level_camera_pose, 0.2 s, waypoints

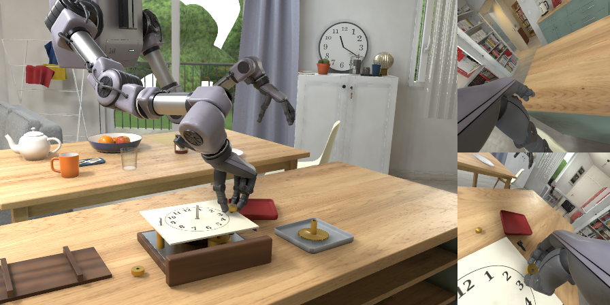R 13 356 981, 0 100 0, 71 0 70, 17, tips 15 30 124, 22 61 125, 5 62 126, -12 43 56, -28 40 50. L 178 276 1680, 0 100 0, -95 0 30, 96, tips 15 12 123, 26 -105 124, 5 -106 125, -16 -106 122, -40 -102 103. Base. Camera 1301, 1 23 97, 100 -2 0
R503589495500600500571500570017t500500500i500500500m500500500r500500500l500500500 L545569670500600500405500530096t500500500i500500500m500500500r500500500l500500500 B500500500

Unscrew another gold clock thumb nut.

R503589495499600500584500554017t501500500i500501500m500501500
